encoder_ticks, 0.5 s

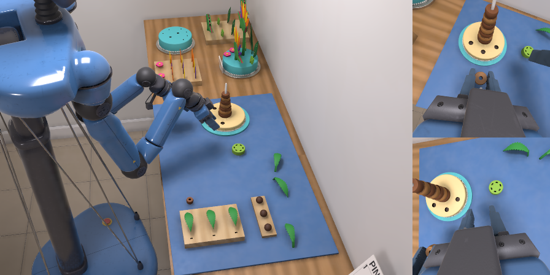R joints -20 11 126 -13 -108 21, 526 -109 956, 53 -4 -85, -15 -99 -4, 37. L joints -31 -1 134 -15 -94 17, 476 44 946, 66 -10 -74, -14 -99 1, 28. Torso joints 620. Base. Camera -82 -1389 2193, 30 67 -68, 91 -41 0
1826,2176,3487,1897,823,2289,37,1694,2042,3572,1878,984,2242,28,620,0,0,2048

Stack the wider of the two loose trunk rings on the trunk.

1865,2009,3603,1718,788,2508,37,1761,2237,3491,1943,888,2151,24,620,0,0,2048
